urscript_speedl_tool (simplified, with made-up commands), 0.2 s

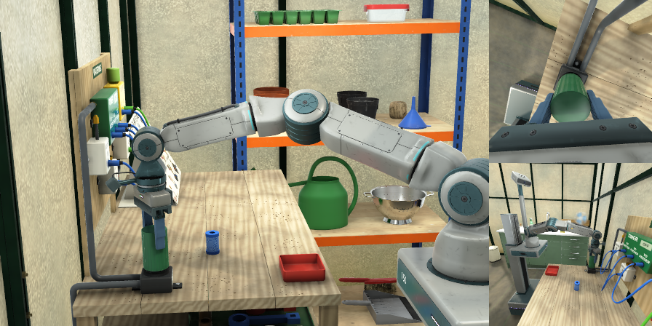R -216 530 1436, 1 100 1, -50 0 86, 57. Base. Camera 650, 0 24 97, 100 2 0

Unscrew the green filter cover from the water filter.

speedl(in_tool([0.000, 0.002, 0.000, 0.01, 0.00, -0.29]), a=5)
rq_move(147)
set_base([0.000, 0.000, 0.00])
